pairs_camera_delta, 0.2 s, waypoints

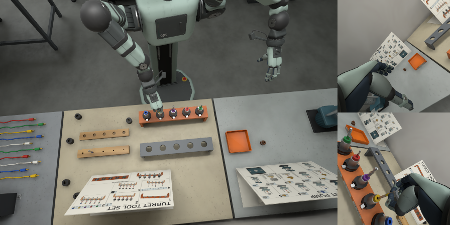R -50 -20 951, 2 38 93, 37 86 -36, 0, tips 15 30 90, 16 44 92, 6 37 57, -9 35 50. L 416 -187 844, 0 34 94, -23 -92 33, 81, tips 13 10 103, 18 -89 104, 3 -89 105, -11 -90 102. Base. Camera 1087, 0 -34 -94

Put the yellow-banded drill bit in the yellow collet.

R: position x=+0 y=+1 z=+2 rotation rx=-1.0 ry=+0.8 rz=-0.3 grip=+1 thumb thumb_x=+1 thumb_y=+3 thumb_z=-1 index index_x=+0 index_y=-3 index_z=-2 middle middle_x=+0 middle_y=+0 middle_z=+0 ring ring_x=+0 ring_y=+0 ring_z=+0 | L: position x=+0 y=+0 z=+0 | base forward=+0 left=+0 turn_left=+0.0
